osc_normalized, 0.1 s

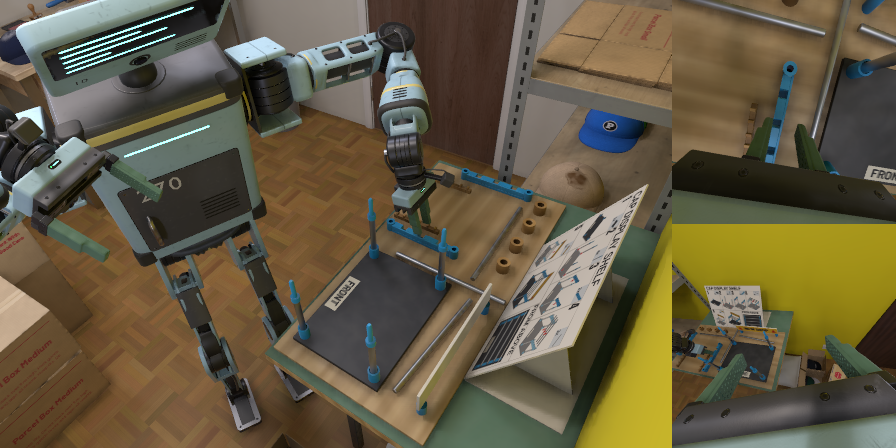R 446 -100 510, 61 56 -57, 70 -71 5, 110. L 320 466 80, 20 9 -97, 41 -91 0, 32. Base. Camera 1010 -37 937, -66 27 -70, 47 88 -10

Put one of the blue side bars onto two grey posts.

[0.000, 0.000, 0.000, 0.000, 0.000, 0.000, -1.00, -0.006, 0.002, -0.005, 0.000, 0.000, 0.000, 0.42, 0.000, 0.000, 0.000]
